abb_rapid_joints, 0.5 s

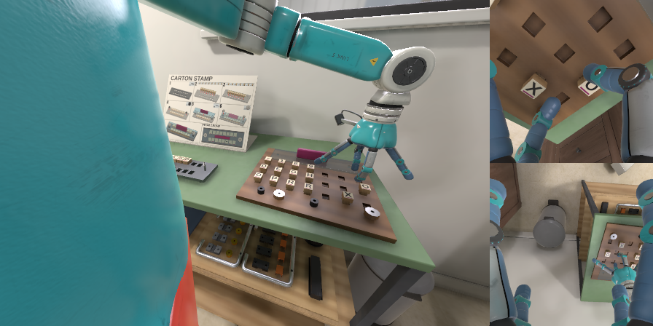R joints 99 38 -52 83 102 -116 -19, 450 -108 410, 0 0 -100, 0 100 0, 126, tips 0 -73 123, 72 0 123, 0 72 123, -72 0 123. L joints 75 46 -82 79 -93 74 87, 526 230 71, 0 0 -100, 79 62 0, 33, tips 0 23 123, 92 0 112, 0 -24 123, -96 0 109. Torso joints 470. Base. Head 60 30. Camera 122 78 288, 43 75 -50, 87 -50 0
T_ROB_R: MoveAbsJ [99.2,37.9,-51.6,82.9,101.7,-115.7,-19.0], vmax, fine, tool0;
T_ROB_R: g_MoveTo 126.1;
T_ROB_R: Set_thumb [0.0,-72.6,123.2];
T_ROB_R: Set_index [72.4,0.0,123.3];
T_ROB_R: Set_middle [0.0,72.4,123.3];
T_ROB_R: Set_ring [-72.4,0.0,123.3];
T_ROB_L: MoveAbsJ [74.7,45.8,-82.2,79.5,-92.7,74.5,86.7], vmax, fine, tool0;
T_ROB_L: g_MoveTo 33.5;
T_ROB_L: Set_thumb [0.0,23.1,123.0];
T_ROB_L: Set_index [92.0,0.0,112.2];
T_ROB_L: Set_middle [0.0,-23.8,123.1];
T_ROB_L: Set_ring [-95.8,0.0,108.9];
Set_torso [470.2];
Set_base [0.0,0.0,0.0];
Set_head [59.9,30.0];

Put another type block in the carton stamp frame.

T_ROB_L: MoveAbsJ [74.6,39.4,-82.3,70.6,-92.9,73.6,84.1], vmax, fine, tool0;
T_ROB_L: g_MoveTo 33.7;
T_ROB_L: Set_thumb [0.0,23.4,123.0];
T_ROB_L: Set_index [96.0,0.0,108.3];
T_ROB_L: Set_middle [0.0,-24.4,123.1];
T_ROB_L: Set_ring [-96.1,0.0,108.7];
